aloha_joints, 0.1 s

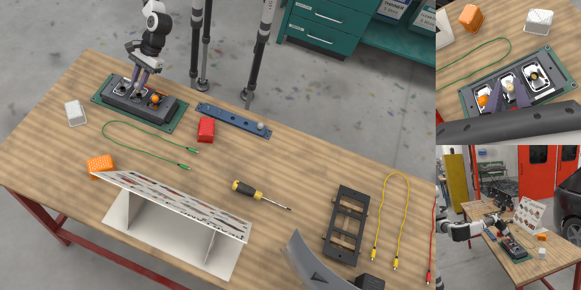R joints 92 101 -96 128 -118 65 72, 686 -239 105, 51 -25 -82, -44 -90 0, 22. Torso joints 672. Base. Camera 1458 122 1106, -52 -4 -86, -20 98 8
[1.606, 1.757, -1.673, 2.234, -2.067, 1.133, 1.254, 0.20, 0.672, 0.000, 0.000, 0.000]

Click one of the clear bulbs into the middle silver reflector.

[1.601, 1.749, -1.685, 2.234, -2.085, 1.135, 1.266, 0.00, 0.672, 0.000, 0.000, 0.000]
